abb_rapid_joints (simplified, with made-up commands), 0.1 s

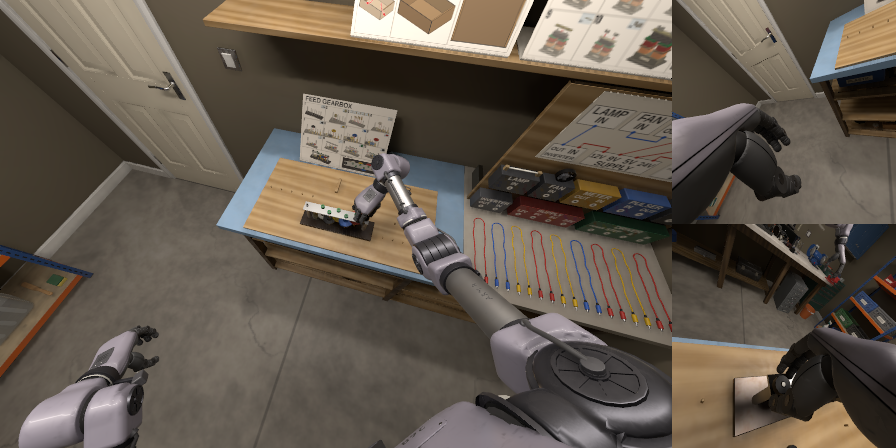R joints 37 19 57 51 -105 -102, 529 -341 124, 0 1 -100, -15 99 1, 31, tips 14 24 124, 22 70 126, 5 70 126, -11 40 66, -27 38 59. L joints -9 36 122 26 -72 19, 440 389 206, 0 0 -100, -100 0 0, 44, tips 15 -18 124, 23 -76 126, 5 -76 125, -13 -76 122, -34 -77 109. Torso joints 797. Base. Head -29 62. Camera 216 -32 871, 41 -23 -88, -49 -87 0
T_ROB_R: MoveAbsJ [36.7,18.5,57.4,51.5,-105.3,-101.8], v10, fine, tool0;
T_ROB_R: g_MoveTo 30.9;
T_ROB_R: Set_thumb [14.5,23.8,124.3];
T_ROB_R: Set_index [22.5,69.6,125.6];
T_ROB_R: Set_middle [5.0,69.9,125.6];
T_ROB_R: Set_ring [-11.3,39.9,66.2];
T_ROB_R: Set_little [-27.1,37.9,59.1];
T_ROB_L: MoveAbsJ [-8.6,36.2,122.1,25.6,-72.2,19.2], v10, fine, tool0;
T_ROB_L: g_MoveTo 43.7;
T_ROB_L: Set_thumb [14.8,-17.5,124.3];
T_ROB_L: Set_index [23.1,-76.4,125.6];
T_ROB_L: Set_middle [5.0,-76.0,125.1];
T_ROB_L: Set_ring [-13.4,-76.2,121.7];
T_ROB_L: Set_little [-34.3,-76.9,109.5];
Set_torso [796.9];
Set_base [0.0,0.0,0.0];
Set_head [-29.3,61.9];

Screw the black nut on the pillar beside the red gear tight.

T_ROB_R: MoveAbsJ [36.7,18.6,57.5,51.5,-105.2,-101.4], v10, fine, tool0;
T_ROB_R: g_MoveTo 30.4;
T_ROB_R: Set_thumb [15.0,24.7,124.3];
T_ROB_R: Set_index [22.3,68.0,125.6];
T_ROB_R: Set_middle [5.0,69.0,125.7];
T_ROB_R: Set_ring [-11.5,39.8,65.6];
T_ROB_R: Set_little [-27.3,37.9,58.6];
T_ROB_L: MoveAbsJ [-8.6,36.3,122.0,25.6,-72.2,19.2], v10, fine, tool0;
T_ROB_L: g_MoveTo 43.9;
T_ROB_L: Set_thumb [14.4,-16.9,124.1];
T_ROB_L: Set_index [23.5,-76.4,125.7];
T_ROB_L: Set_ring [-13.6,-76.0,121.7];
T_ROB_L: Set_little [-34.7,-76.6,109.5];
Set_base [0.1,0.0,0.0];
Set_head [-29.2,61.8];
